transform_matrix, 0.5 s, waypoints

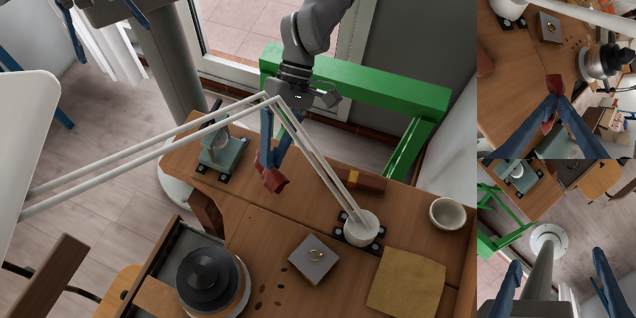R 327 -94 241, 0 0 -100, 20 -98 0, 124. L 623 106 78, 50 -52 -69, 1 -79 61, 2. Camera 952 -9 731, -48 8 -87, 36 93 -11
right matrix: 0.981 0.196 -0.001 0.327 0.196 -0.981 0.002 -0.094 -0.001 -0.002 -1.000 0.241; gripper: 0.124
left matrix: 0.864 0.008 0.504 0.623 0.313 -0.792 -0.525 0.106 0.395 0.611 -0.686 0.078; gripper: 0.002

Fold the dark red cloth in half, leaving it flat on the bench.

left matrix: 0.869 0.005 0.495 0.627 0.372 -0.666 -0.647 0.097 0.327 0.746 -0.580 0.057; gripper: 0.001
